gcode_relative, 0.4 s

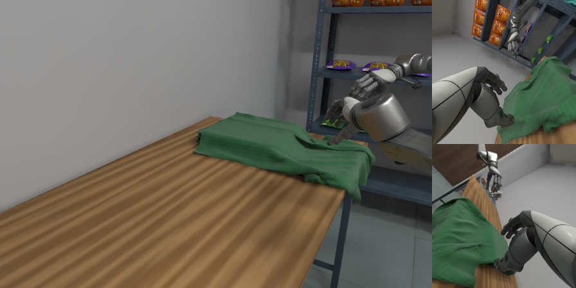R 623 -244 183, 54 27 -80, 19 89 43, 58, tips 13 14 134, 25 88 135, 7 88 135, -11 88 131. L 595 170 184, 59 -32 -74, -19 84 -51, 58, tips 13 -14 134, 25 -88 135, 6 -88 135, -12 -88 131. Base. Camera 369 1051 475, 54 -76 -36, -82 -58 0

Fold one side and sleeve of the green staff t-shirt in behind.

T1 G91 G1 X16.5 Y4.3 Z9.4 A-1.8 B7.3 C-4.7 S61.5
T1 M100 (thumb) -0.3 -1.6 0.0
T1 M100 (index) 0.0 1.5 0.0
T1 M100 (middle) 0.0 1.9 0.0
T1 M100 (ring) 0.0 1.3 0.0
T2 G91 G1 X16.6 Y-3.0 Z8.3 A0.6 B7.4 C4.6 S61.4
T2 M100 (thumb) -0.3 1.6 0.0
T2 M100 (index) 0.0 -1.5 0.0
T2 M100 (middle) 0.0 -1.9 0.0
T2 M100 (ring) -0.1 -2.4 0.0
